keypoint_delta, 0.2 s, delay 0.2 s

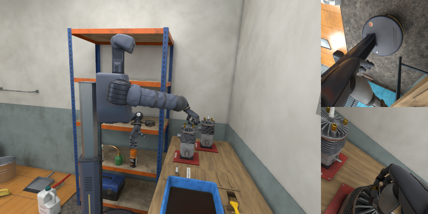R 270 349 1157, 1 100 -1, 96 -1 -26, 2, tips 17 35 107, 18 58 108, 7 45 63, -10 42 56, -22 42 51. L -133 483 1114, 42 40 -81, 60 -80 -9, 96, tips 15 12 123, 21 -106 124, 4 -106 125, -13 -107 122, -28 -104 102. Base. Camera 602, 1 18 98, 100 -5 0

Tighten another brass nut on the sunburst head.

R500500498493500501503500500t500495500i500504500m500499501r500500500l500499500 L500500499 B500500500
